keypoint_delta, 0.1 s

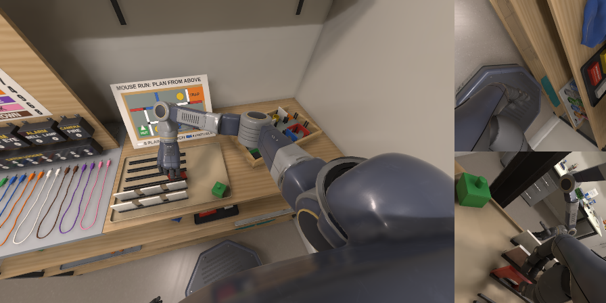R -208 533 307, -20 98 -5, 21 0 -98, 10, tips 15 34 125, 23 60 126, 6 60 125, -10 41 66, -21 39 59. L -255 781 -120, 87 14 47, 31 -90 -30, 96, tips 15 12 123, 21 -106 124, 4 -106 125, -13 -107 122, -28 -104 102. Base. Head -25 52. Camera 1466, 0 79 61, 100 0 0

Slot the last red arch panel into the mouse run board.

R500515501502500491498500509t500506500i500494500m500495500r500500500l500500499 L500500500 B500500500
